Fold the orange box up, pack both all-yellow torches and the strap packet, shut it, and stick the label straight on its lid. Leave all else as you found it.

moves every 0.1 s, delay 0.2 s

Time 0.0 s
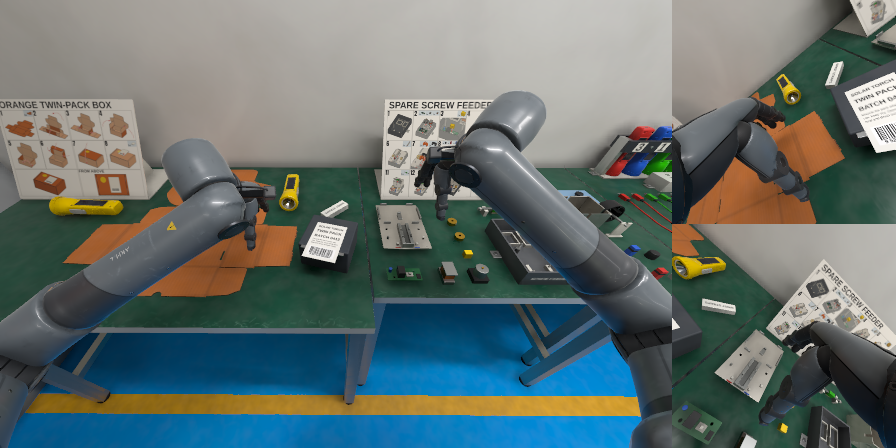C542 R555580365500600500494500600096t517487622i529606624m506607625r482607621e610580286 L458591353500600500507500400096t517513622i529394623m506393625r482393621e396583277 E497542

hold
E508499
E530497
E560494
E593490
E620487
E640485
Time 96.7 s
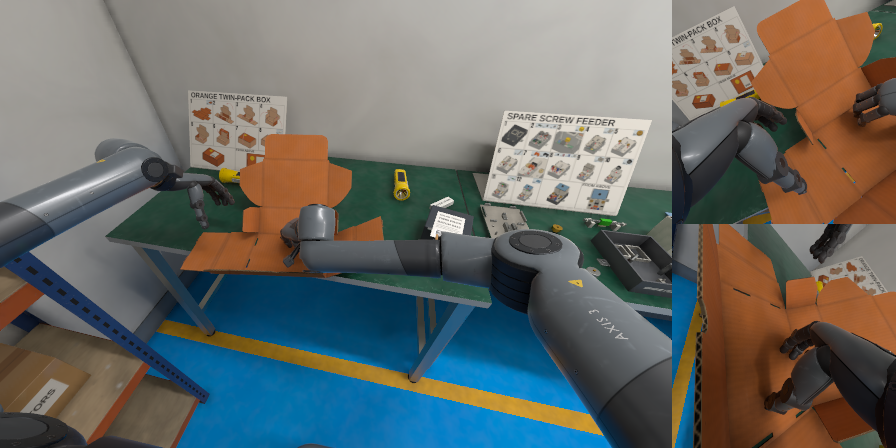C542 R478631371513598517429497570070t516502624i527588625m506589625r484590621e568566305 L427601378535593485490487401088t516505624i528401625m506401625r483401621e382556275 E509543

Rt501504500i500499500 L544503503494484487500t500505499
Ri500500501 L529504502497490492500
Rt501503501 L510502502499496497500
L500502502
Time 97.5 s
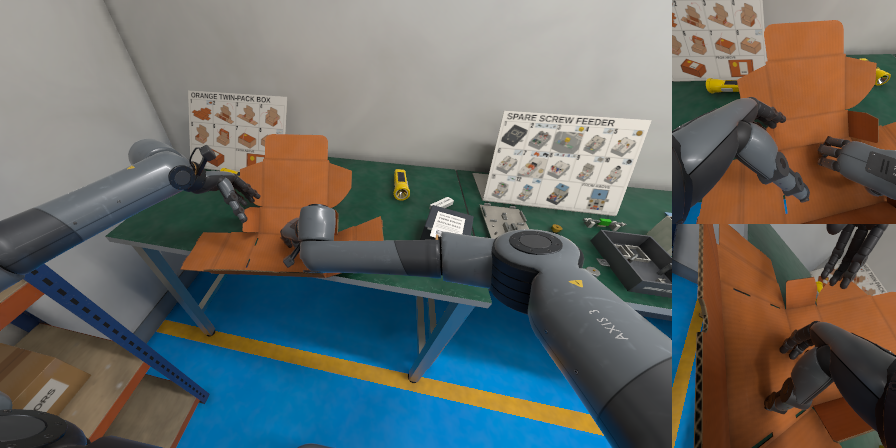C542 R478631371513598517429497570070t516502623i527588625m506590625r484590621e568566305 L444600379554583488509480402096t517513622i529396624m506393625r482393621e384560277 E509543

Rt501509501i500497501 L500503503
Rt501507501i500498501m500501500
Rt501505501m500501500
Rt501504500i500499500
hold
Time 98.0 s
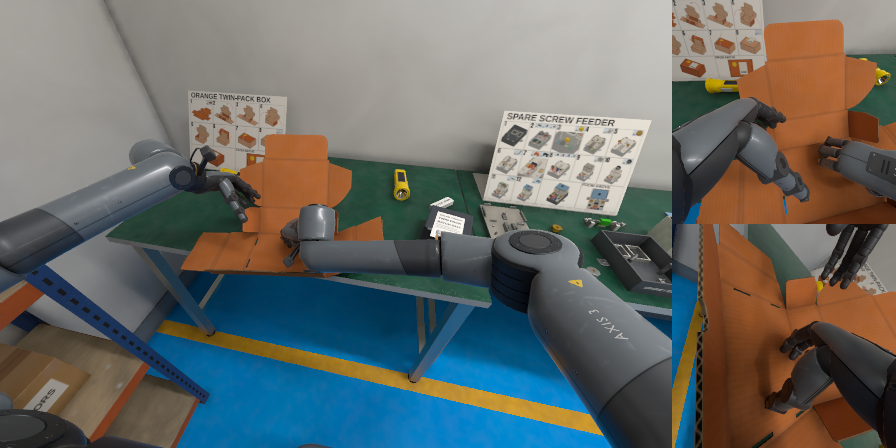C542 R478631371513598518429496570070t515502623i527588625m506589625r484590621e568566305 L444600379554583488509480402096t517513622i529396624m506393625r482393621e384561278 E509543

Lt500501500i500496499
Lt500506498i501490496m500496498r500498499
Lt500515493i502482490m500488493r499492495
Lt500519489i502480486m500482488r499487492
Lt500518487i502484486m500482486r498480486
hold
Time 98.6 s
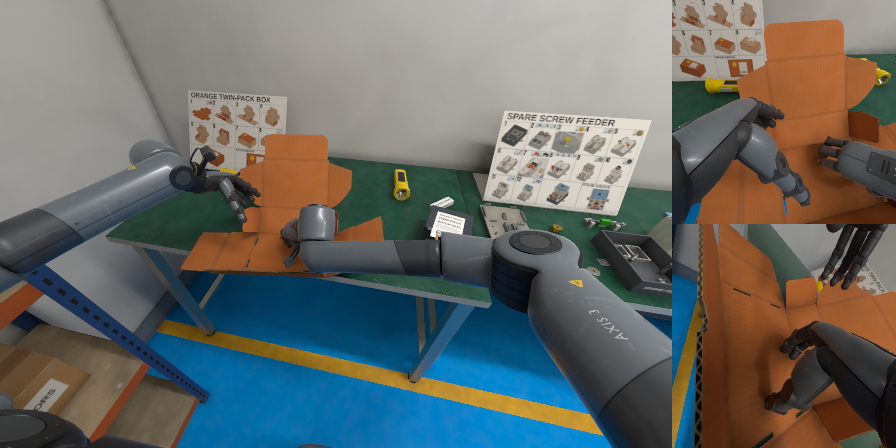C542 R478631371513598517429497570070t515502623i527589625m506589625r484590621e568566305 L444600379554583488509480402096t517523618i530383619m506386621r482388618e384561278 E509543

Lm500493494r499491492
Lr500496496
hold
L499506501
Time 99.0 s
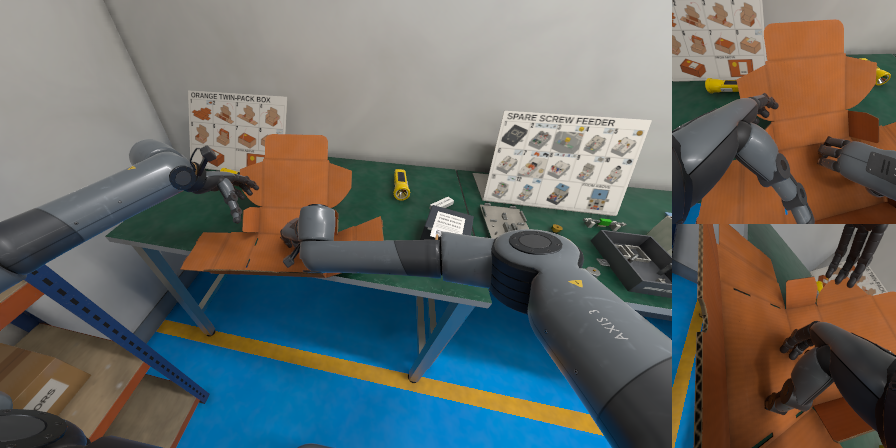C542 R478631371513598518429497570070t515502623i527589625m506589625r484590621e568566305 L444600379554583488509480402096t517537607i532370606m506370608r480371606e384561278 E509543

Rt501504501m500501500 L499514500498501500500
Rt501503501i500500501 L500518499497501500500
L500518499497501499500
Ri500501500 L500516498497501499500
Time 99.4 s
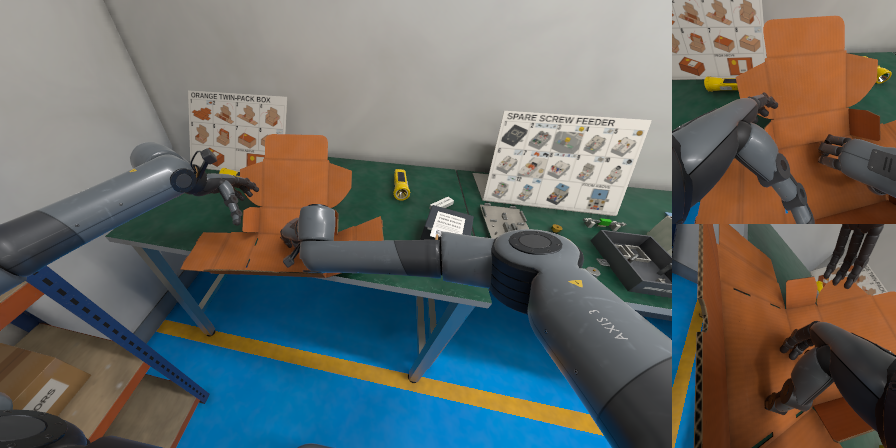C542 R478631371513598517429497570070t515502623i527588625m506589625r484590621e568566305 L444604378554583486508478403096t517537607i532370606m506369608r480370604e384562278 E509543

Rt501504500i500500499 L500513498496500500500
Rt501508500i500498500m500499500 L499512497496500500500
Rt502509500 L500512497497501500500
Rt501507501i500498501 L500511495497501500500
